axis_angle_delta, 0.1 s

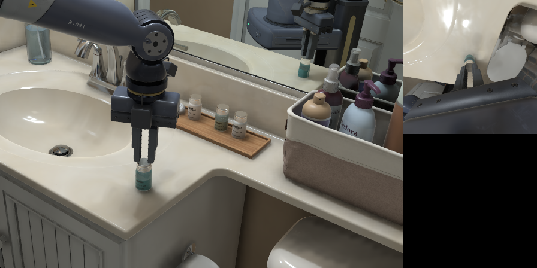R 179 -521 72, 0 1 -100, -28 -96 -1, 14. Camera -612 -444 578, 85 -19 -50, -18 -98 7

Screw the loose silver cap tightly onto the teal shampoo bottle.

position: 0.0 0.1 -0.2
